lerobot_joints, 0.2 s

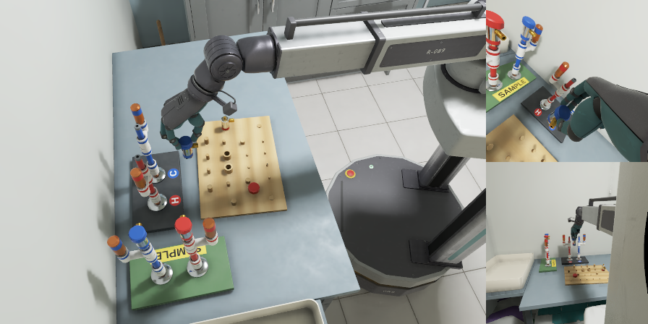R joints -22 96 186 3 -60 -4, 753 316 1074, -1 0 -100, 90 44 -1, 24, tips 15 28 122, 25 67 123, 6 66 122, -8 29 64, -17 31 56. Torso joints 702. Base. Camera 535 835 1803, 9 -54 -84, -99 -13 -2
{"j1.pos": -22.3, "j2.pos": 96.3, "j3.pos": 185.5, "j4.pos": 3.0, "j5.pos": -59.8, "j6.pos": -4.4, "grip.pos": 25, "thumb_x.pos": 14.5, "thumb_y.pos": 28.2, "thumb_z.pos": 121.7, "index_x.pos": 24.5, "index_y.pos": 67.3, "index_z.pos": 122.6, "middle_x.pos": 6.1, "middle_y.pos": 66.4, "middle_z.pos": 122.3, "ring_x.pos": -8.3, "ring_y.pos": 28.6, "ring_z.pos": 64.0, "little_x.pos": -17.3, "little_y.pos": 31.3, "little_z.pos": 56.4, "t1.pos": 701.9, "forward.pos": 0.0, "left.pos": 0.0, "turn_left.pos": 0.0}

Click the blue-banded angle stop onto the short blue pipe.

{"j1.pos": -20.6, "j2.pos": 99.1, "j3.pos": 218.9, "j4.pos": 4.2, "j5.pos": -62.7, "j6.pos": -6.5, "grip.pos": 10, "thumb_x.pos": 18.6, "thumb_y.pos": 60.1, "thumb_z.pos": 107.4, "index_x.pos": 21.7, "index_y.pos": 50.5, "index_z.pos": 118.1, "middle_x.pos": 5.6, "middle_y.pos": 50.3, "middle_z.pos": 115.4, "ring_x.pos": -8.7, "ring_y.pos": 28.9, "ring_z.pos": 62.6, "little_x.pos": -15.9, "little_y.pos": 31.4, "little_z.pos": 56.9, "t1.pos": 702.0, "forward.pos": 0.0, "left.pos": 0.0, "turn_left.pos": 0.0}
